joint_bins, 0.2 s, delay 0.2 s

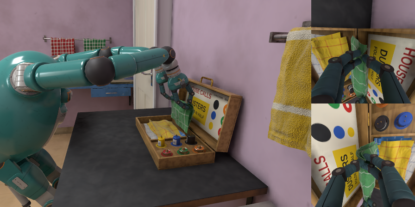R joints 110 68 -68 77 82 -76 -145, 698 -287 172, 44 1 -90, -90 -1 -44, 0, tips 0 -6 146, 12 7 148, -12 0 145. L joints 133 11 -93 33 -86 74 51, 692 -100 168, 43 0 -90, 90 -1 43, 0, tips 0 6 146, 12 -12 147, -12 -10 147. Torso joints 390. Base. Camera 343 -1138 413, 23 94 -25, 97 -24 2

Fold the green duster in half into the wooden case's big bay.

124 132 128 137 128 129 133 0 128 128 128 128 128 128 128 128 128 126 134 126 145 127 126 139 1 128 128 128 128 128 128 128 128 128 128 128 128 128
